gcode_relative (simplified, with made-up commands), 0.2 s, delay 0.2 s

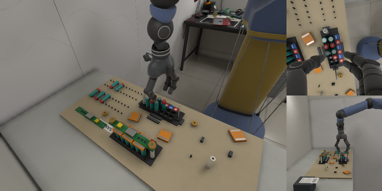R 720 -473 124, -6 3 -100, -91 40 6, 55, tips 0 -40 177, 15 38 178, -15 38 178. Base. Camera 1147 -311 529, -64 -37 -67, -47 88 -5

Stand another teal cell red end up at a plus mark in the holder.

G91 G1 X-8.7 Y-44.3 Z-10.3 A0.1 B-0.4 C0.9 S75.0
